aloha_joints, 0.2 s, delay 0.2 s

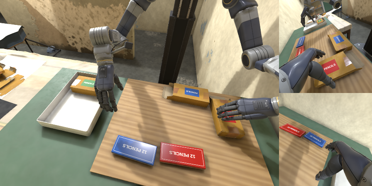R joints 46 43 -46 87 43 -76 12, 580 -235 122, 0 30 -95, 100 4 1, 96, tips 15 -10 123, 21 103 125, 4 104 125, -13 104 122, -28 102 104. L joints 27 56 -27 46 62 -113 -78, 518 243 86, -29 -2 -96, -7 100 0, 96, tips 15 12 123, 21 -106 124, 4 -106 126, -13 -107 122, -28 -104 102. Torso joints 580. Base. Camera 919 -87 547, -67 -12 -74, -20 98 3
[0.476, 0.985, -0.471, 0.800, 1.078, -1.965, -1.353, 1.00, 0.015, 0.012, 0.123, 0.021, -0.106, 0.124, 0.004, -0.106, 0.126, -0.013, -0.107, 0.122, -0.028, -0.104, 0.102, 0.796, 0.744, -0.801, 1.521, 0.759, -1.330, 0.210, 1.00, 0.015, -0.010, 0.123, 0.021, 0.103, 0.125, 0.004, 0.104, 0.125, -0.013, 0.104, 0.122, -0.028, 0.102, 0.104, 0.580, 0.000, 0.000, 0.000]

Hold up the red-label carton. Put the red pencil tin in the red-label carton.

[0.477, 0.984, -0.470, 0.800, 1.078, -1.965, -1.353, 1.00, 0.015, 0.012, 0.123, 0.021, -0.106, 0.124, 0.004, -0.106, 0.126, -0.013, -0.107, 0.122, -0.028, -0.104, 0.102, 0.539, 0.862, -0.830, 1.355, 0.682, -1.234, 0.397, 1.00, 0.015, -0.009, 0.125, 0.021, 0.102, 0.126, 0.004, 0.102, 0.125, -0.013, 0.103, 0.122, -0.028, 0.101, 0.104, 0.580, 0.000, 0.000, 0.000]
